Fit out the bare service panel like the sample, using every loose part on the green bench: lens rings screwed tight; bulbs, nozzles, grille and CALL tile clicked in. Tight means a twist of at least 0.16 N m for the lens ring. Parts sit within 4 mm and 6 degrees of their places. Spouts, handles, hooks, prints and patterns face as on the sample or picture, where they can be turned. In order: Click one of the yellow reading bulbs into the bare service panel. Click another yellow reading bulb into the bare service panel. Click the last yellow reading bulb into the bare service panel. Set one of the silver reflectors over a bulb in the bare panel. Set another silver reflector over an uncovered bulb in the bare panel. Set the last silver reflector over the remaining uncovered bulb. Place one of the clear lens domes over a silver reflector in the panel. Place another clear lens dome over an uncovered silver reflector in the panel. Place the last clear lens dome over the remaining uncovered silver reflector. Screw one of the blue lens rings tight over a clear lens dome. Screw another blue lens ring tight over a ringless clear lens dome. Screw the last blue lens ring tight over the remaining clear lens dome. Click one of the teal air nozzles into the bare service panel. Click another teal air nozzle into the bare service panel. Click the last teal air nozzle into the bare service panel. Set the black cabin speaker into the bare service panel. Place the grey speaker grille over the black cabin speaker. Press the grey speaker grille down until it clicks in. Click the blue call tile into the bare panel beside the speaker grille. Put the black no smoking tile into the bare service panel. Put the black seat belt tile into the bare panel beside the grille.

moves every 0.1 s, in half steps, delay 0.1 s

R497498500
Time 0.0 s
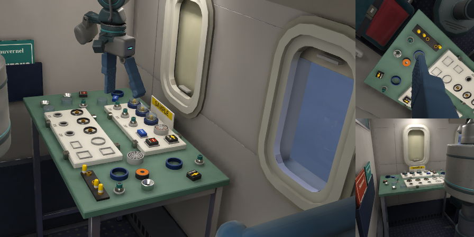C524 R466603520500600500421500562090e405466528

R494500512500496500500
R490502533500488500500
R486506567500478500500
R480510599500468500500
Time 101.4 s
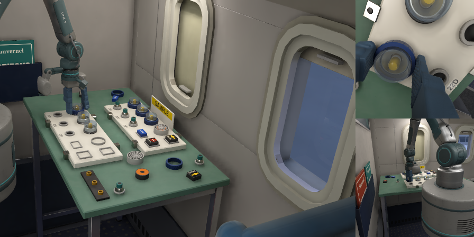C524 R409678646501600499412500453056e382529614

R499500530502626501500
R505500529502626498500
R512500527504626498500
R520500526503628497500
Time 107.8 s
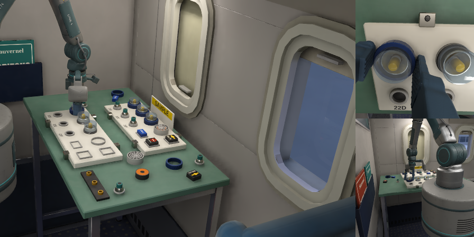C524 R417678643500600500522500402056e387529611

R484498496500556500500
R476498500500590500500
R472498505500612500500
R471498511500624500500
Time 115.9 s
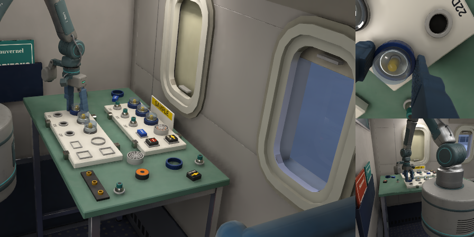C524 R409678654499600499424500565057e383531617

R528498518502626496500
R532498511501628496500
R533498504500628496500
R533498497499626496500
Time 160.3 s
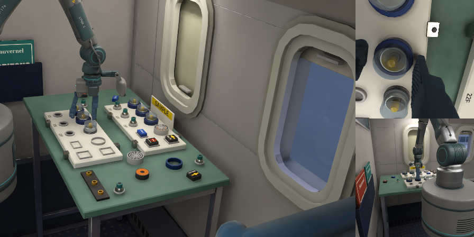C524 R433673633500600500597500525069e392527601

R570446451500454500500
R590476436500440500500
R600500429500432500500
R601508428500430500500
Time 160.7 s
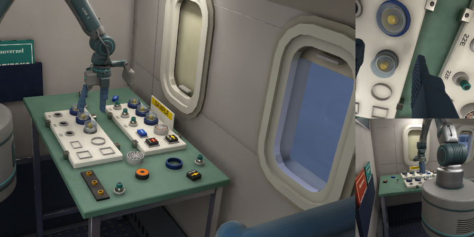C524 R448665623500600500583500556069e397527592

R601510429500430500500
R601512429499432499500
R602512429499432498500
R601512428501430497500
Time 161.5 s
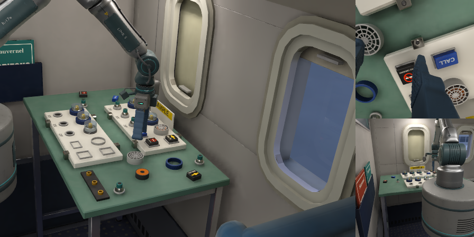C524 R489669594499600500502500600069e420544579

R597520432500434498500
R589526440498440498500
R564532456499456498500
R536532474499472497500
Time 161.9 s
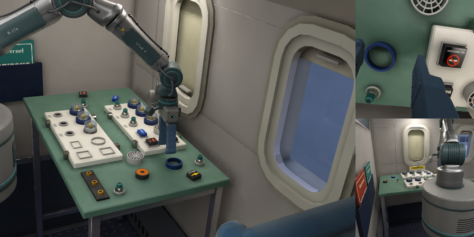C524 R508674581499600500459499591069e431558573

R513520491
R503506499
hold
hold
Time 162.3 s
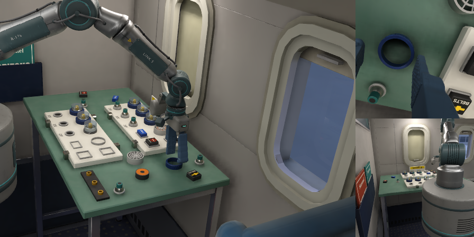C524 R512678579500600500452500588069e433561572

hold
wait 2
R496496503
hold
R496496503
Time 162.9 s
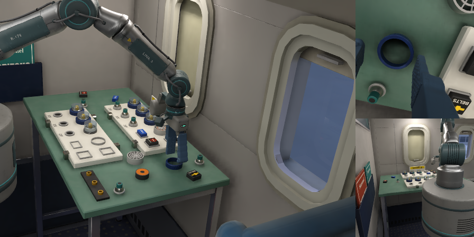C524 R511678579500600500452500588069e432560572

hold
hold
R495504497
R494512494
R494520494
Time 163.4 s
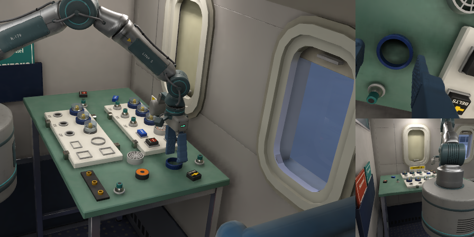C524 R511679579500600500452500588069e433561572

R498522499500500500494
R498520499
R499516497
hold
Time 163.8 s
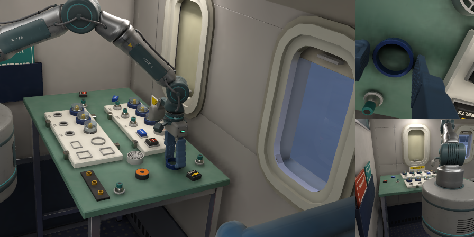C524 R511684578500600500452500588063e434563572

R498500499
hold
R498498499500500500489
hold
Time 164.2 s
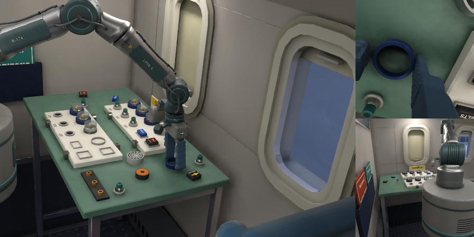C524 R511684578500600500452500588056e434564572

hold
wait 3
R495478502500498500500
R488458505500490500500
R465440513501470498500
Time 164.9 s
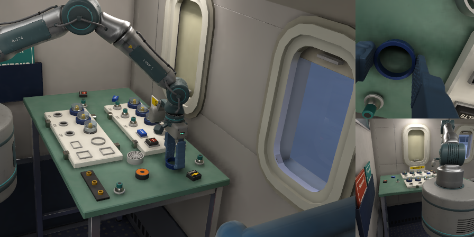C524 R511682578500600500451500587056e433561572

R440442520500448500500
R422452527500432500500
R418468530499426502500
R417482531501424501500
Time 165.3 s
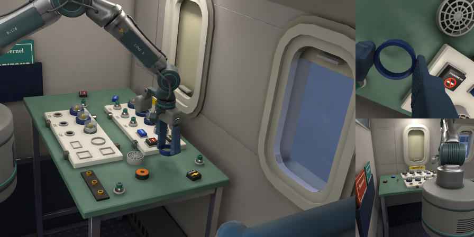C524 R499672582501600500423501564056e424547574

R416486531501424502500
R416486529501424502500
R415486529498424501500
R414486530500424500500
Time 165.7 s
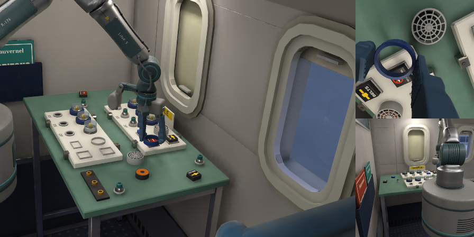C524 R483670588500600500401500516056e415538577

R416488530500424502500
R417488528500424502500
R417488530500424502500
R415486529500424500500
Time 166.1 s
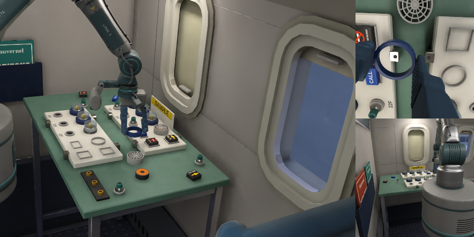C524 R467668594500600500407500463056e406530580

R416486529500424500500
R415488528502424501500
R417488529500424503500
R416492529501424501500
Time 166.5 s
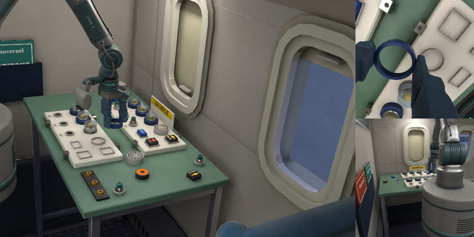C524 R450666599500600500438500421056e396524582

R420498528500426500500
R436508523500442500500
R455514516501460502500
R475512508500478502500
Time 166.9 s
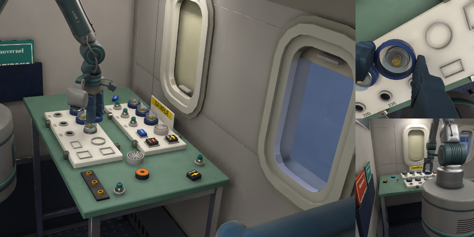C524 R436667605501600500480500402056e391521585

hold
hold
hold
hold
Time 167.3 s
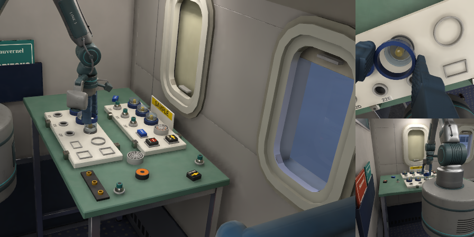C524 R434668605500600500486500401056e391522586

hold
R500498498
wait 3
R502500498
R504502497
R502510498
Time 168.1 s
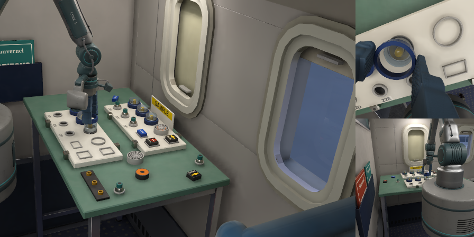C524 R435668605500600500486500401056e391522586

R500518500
R498524500
R498524500
R498522498
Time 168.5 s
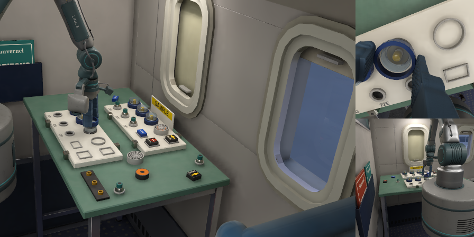C524 R435672605500600500486500401056e395524587

R498522498
R498520498
R498514500
R498508500
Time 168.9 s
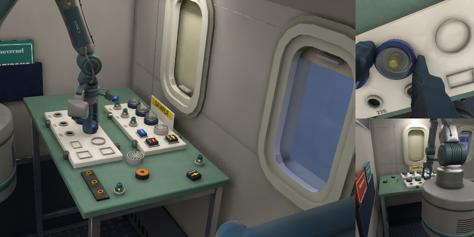C524 R435677605500600500486500401057e398527589

R498502498
hold
hold
R492502499500526500500
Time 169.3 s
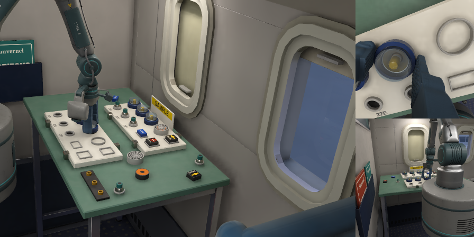C524 R435677605500600500486500401056e398527589

R484502502500556500500
R477502508500590500500
R475502514500612500500
R476502519501624502500
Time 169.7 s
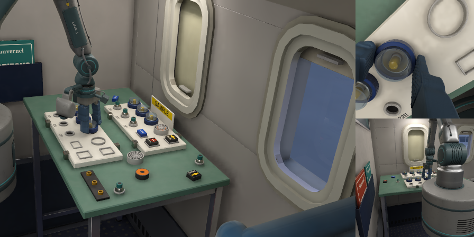C524 R432677607501600500437501423056e396526590

R481500524501626502500
R488500528502628501500
R494500530502628501500
R501502529504626501500
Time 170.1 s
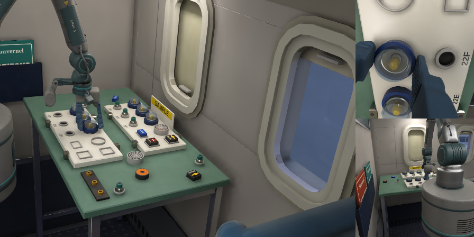C524 R429677612501600498400501499056e395526594

R508502528504626500500
R515502525504626499500
R521502521502626499500
R526502515502626499500
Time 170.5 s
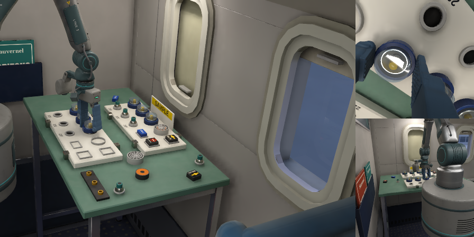C524 R431677617500600499435501576056e396528596

R531502511503626497500
R532502504502626496500
R532502497501626496500
R531502488500626498500
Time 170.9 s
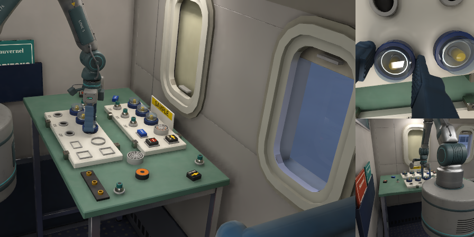C524 R436677619499600500516500599056e398529596

R529502481500626498500
R525502475499626496500
R519502470498626497500
R512502467497626497500
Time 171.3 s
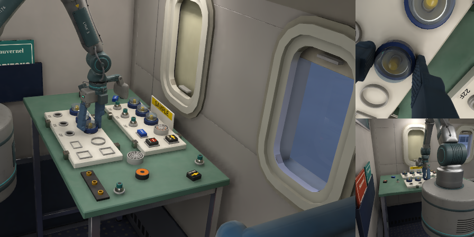C524 R442678616499600501586500551056e401530594

R507502465498622499500
R500502468498602499500
R497502474496578500500
R495500482496544500500
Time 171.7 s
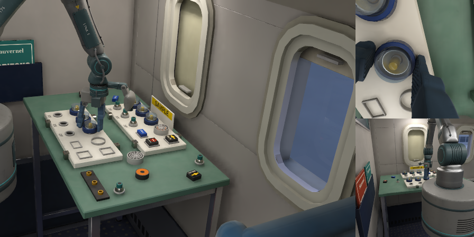C524 R443678611500600501598500481056e401530591

hold
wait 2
R499498498500500500500
hold
hold
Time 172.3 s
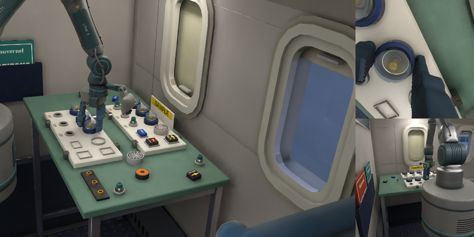C524 R443678611500600501596500473056e401530591

hold
R499498498500500500500
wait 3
R500498500500500500510
R500498500500500500507
hold
R498498499
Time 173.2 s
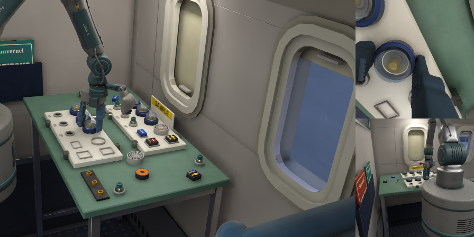C524 R443678611500600501596500472063e401530591

R498498499500492500500
R501500504500468500500
R503502512499442498500
R500500522500410498500
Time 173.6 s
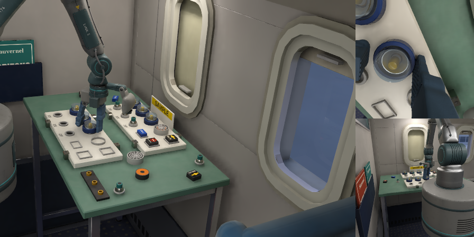C524 R443678611500600500599500486063e402530592

R494498529500390500500
R487498529500378500500
R482498526500378500500
R477498521502376501500
